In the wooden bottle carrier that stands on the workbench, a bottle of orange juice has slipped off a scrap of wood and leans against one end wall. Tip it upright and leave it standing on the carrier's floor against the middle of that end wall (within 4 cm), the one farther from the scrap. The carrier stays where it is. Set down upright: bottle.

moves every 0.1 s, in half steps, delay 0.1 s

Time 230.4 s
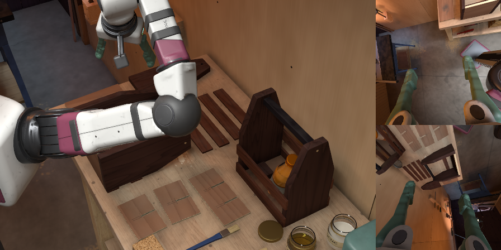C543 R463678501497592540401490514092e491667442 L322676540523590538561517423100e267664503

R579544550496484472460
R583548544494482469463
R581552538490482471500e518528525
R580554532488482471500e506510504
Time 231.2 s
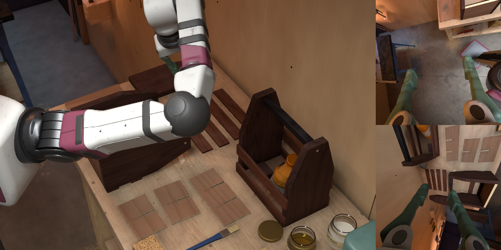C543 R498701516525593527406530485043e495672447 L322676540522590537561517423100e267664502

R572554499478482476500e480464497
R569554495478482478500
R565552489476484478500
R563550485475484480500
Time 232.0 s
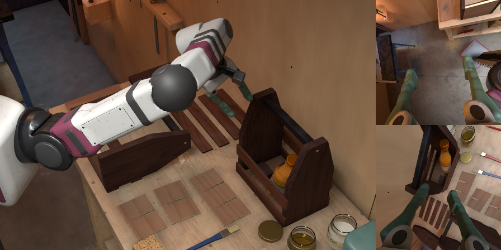C543 R526724510549587502426543449043e489661452 L322676540522590537562517423100e267664503

R549544467471484486500
R547542465469486488500
R545538461469486490500
R541536459469486492500
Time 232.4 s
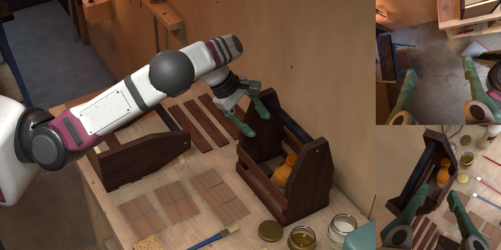C543 R537734502558581488436535431043e488659460 L322676540522590538561517423100e267664503

R535530462473488492500
R524522470480492495500
R511512481490496497500
R503502492496498500500
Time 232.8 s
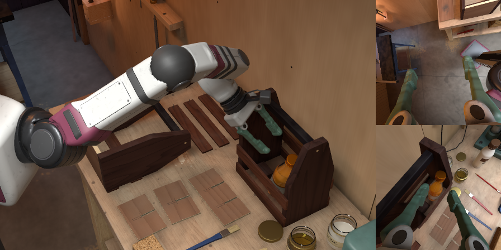C543 R544740495563575479444525421043e488660467 L322676540522590537561517423100e267664503

hold
hold
R500500500
hold
R504496494500500498500
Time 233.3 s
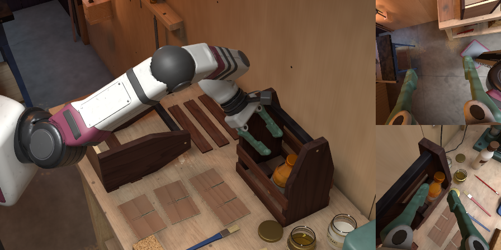C543 R544740495563575479444524421043e489660466 L322676540522590537561517423100e267664503

R509488485
R514484475498502498500
R518484469498504498500
R518488469498504498500
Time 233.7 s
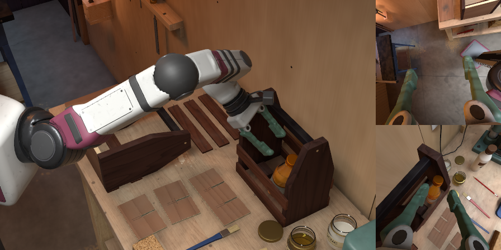C543 R546738492563574478444524421043e490662461 L322676540522590537561517423100e267664503

R516494473498502498500
R513502481498502498500e524566448
R509512491e521574463
R502518502498502500500
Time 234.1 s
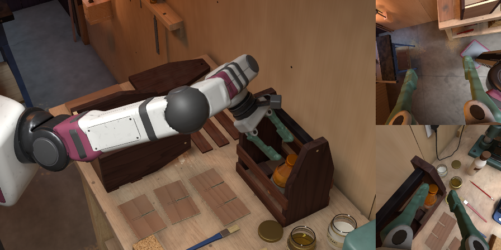C543 R550737486564574476443524422043e495673448 L322676540523590537561517423100e267664503

R495520516500502502500
R490520527
R488516533500500502500
R486512531500500502500
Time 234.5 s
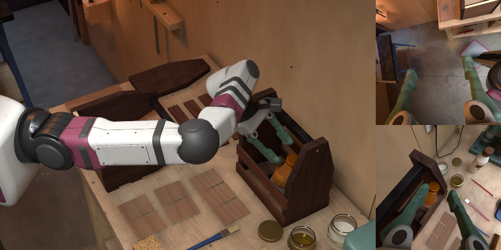C543 R549741489562574475441524423043e500691446 L322676540522590537561517423100e267664503

R488508523500500502500
R493504514
hold
hold
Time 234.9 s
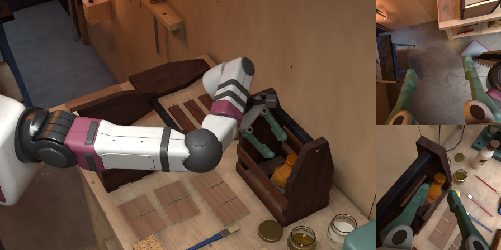C543 R547743495561575475441522422043e501700450 L322676540522590537562517423100e266664503

hold
R500500500
R502502500
R508508499502504502500
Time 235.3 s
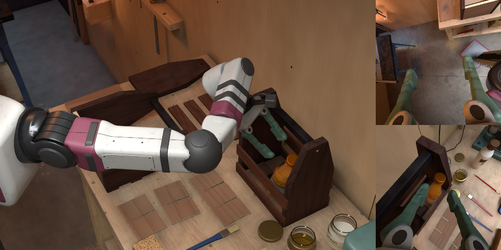C543 R547743495561575475441523422043e501700450 L322676540522590537561517423100e266664503

R516514495502508502500
R523522494500512504500
R527530490500514504500
R527534488500514504500
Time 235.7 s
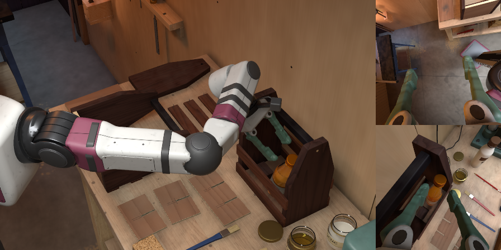C543 R550746494558577472436522426043e501704451 L322676540523590537561517423100e266664503

R523532488500512504500
R517526491500510504500
R513520491498506502477
R508512495
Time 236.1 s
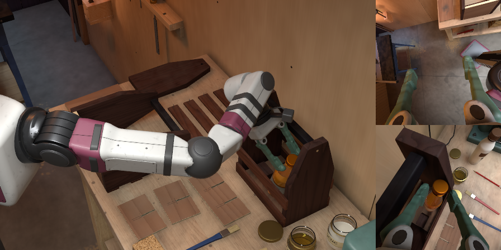C543 R555753491552579467429519433043e501710455 L322676540522590537561517423100e266664503

R506508496
hold
hold
hold
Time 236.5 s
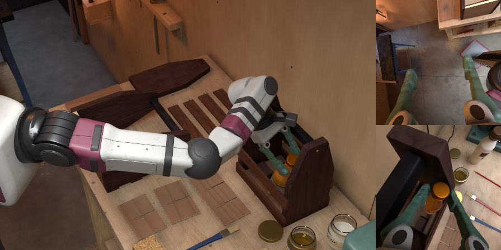C543 R557755490552578466428518433035e501711456 L322676540522590537561517423100e266664503

hold
hold
hold
R502498502498496498492
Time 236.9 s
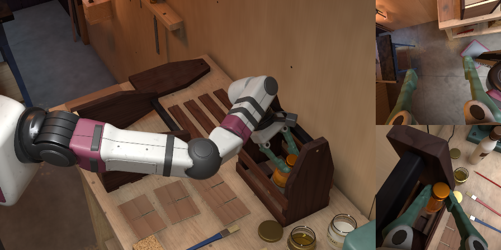C543 R556755490552578466428518433025e501711456 L322676540522590537561517423100e266664503

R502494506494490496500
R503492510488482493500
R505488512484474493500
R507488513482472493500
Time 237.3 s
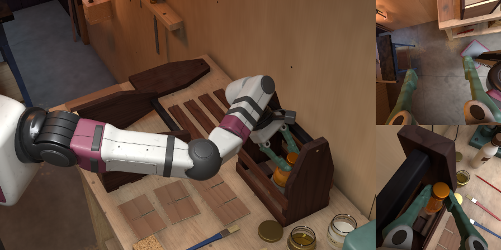C543 R557755491557575466434517427025e501712455 L323676540522590537561517423100e266664503

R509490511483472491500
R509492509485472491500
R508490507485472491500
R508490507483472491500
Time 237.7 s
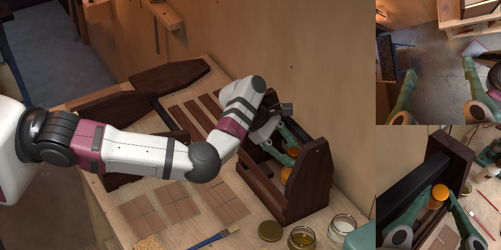C543 R560753494568567470452509413025e500713454 L323676540522590537561517423100e267664503

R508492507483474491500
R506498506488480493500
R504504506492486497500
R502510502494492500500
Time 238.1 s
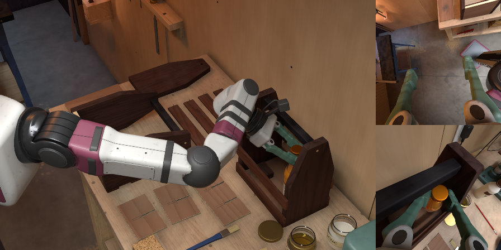C543 R561752495577559477470501405027e500713451 L322676540522590537561517423100e266664503

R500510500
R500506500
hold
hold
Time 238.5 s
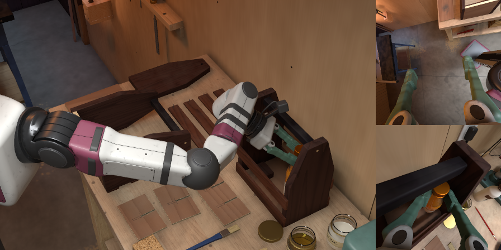C543 R562754496578558478474499404027e500714451 L322676540522590537561517423100e266664503

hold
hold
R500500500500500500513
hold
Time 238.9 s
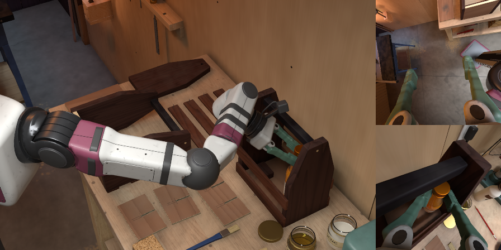C543 R562754496578558478474499404025e500714451 L322676540522590537561517423100e266664503

hold
hold
hold
hold
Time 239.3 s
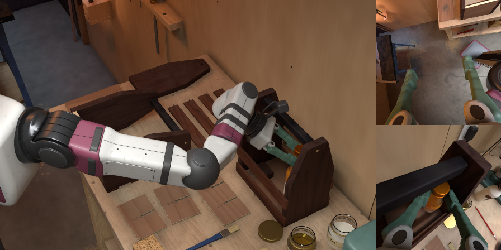C543 R562754496578558478474499404033e500714451 L322676540522590537561517423100e266664503

hold
hold
hold
hold
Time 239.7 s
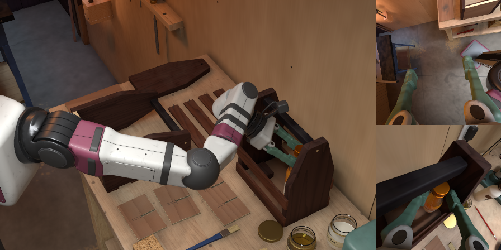C543 R562754496578558478474499404038e500714451 L322676540522590537561517423100e266664503

R496498500
R492494501
R486488505500500498500
R475482506500498498500
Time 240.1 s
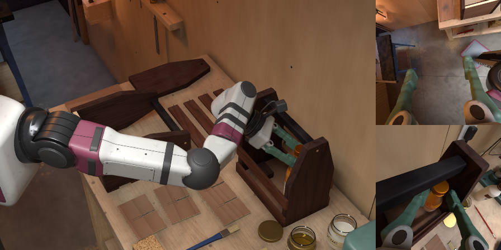C543 R560753496578558478474499404038e500714451 L322676540522590537561517423100e267664503

R463474509498494494540
R449468510497490490540
R441466508497488488540
R435466505497488488540
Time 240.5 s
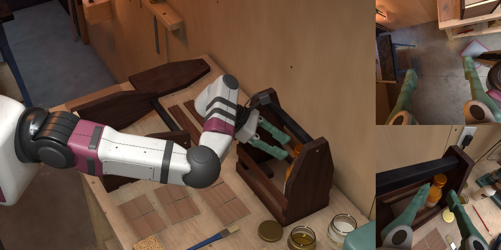C543 R551747498583553482479499402038e500710449 L322676540522590537561517423100e267664503

R438472503497488488540
R446478502499488488540
R458484499499492490540
R470490498498496494540
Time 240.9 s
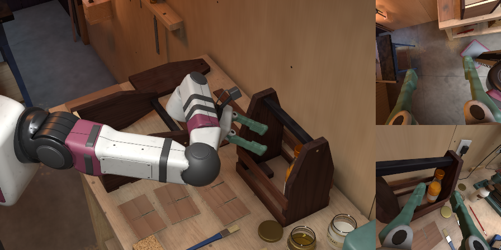C543 R538741499589545490489499401061e500706446 L322676540522590537561517423100e267664503

R482496499500498498535
hold
hold
R500500500
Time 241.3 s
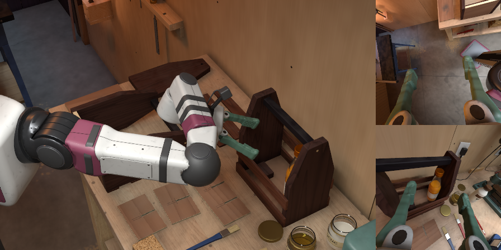C543 R535740499590543491490500400097e500706446 L322676540522590537561517423100e267664503

hold
hold
hold
hold
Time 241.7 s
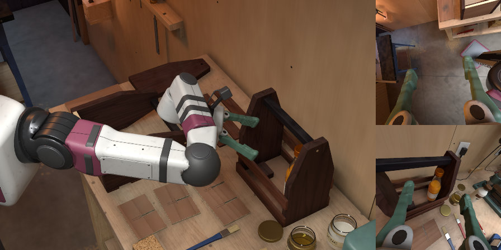C543 R535740499590543491490499401100e500706446 L322676540522590537561517423100e266664503

hold
hold
hold
hold
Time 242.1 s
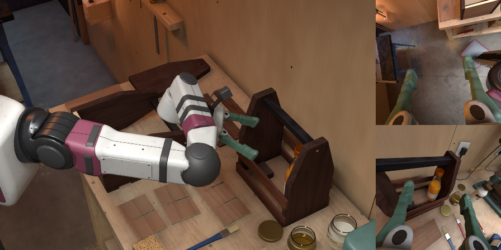C543 R535740499590543491490500401100e500706446 L322676540522590537561517423100e266664503

done
